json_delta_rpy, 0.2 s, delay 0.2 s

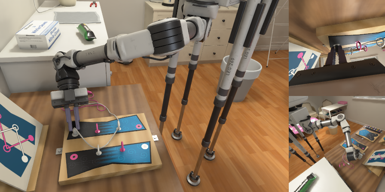R 806 -82 44, 39 65 -66, -87 50 -2, 11. Base. Camera 1027 369 505, -64 -50 -58, -65 76 6

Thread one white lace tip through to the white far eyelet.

{"arm": {"position": {"x": -0.1, "y": 0.0, "z": 5.0}, "grip": 0.00}}
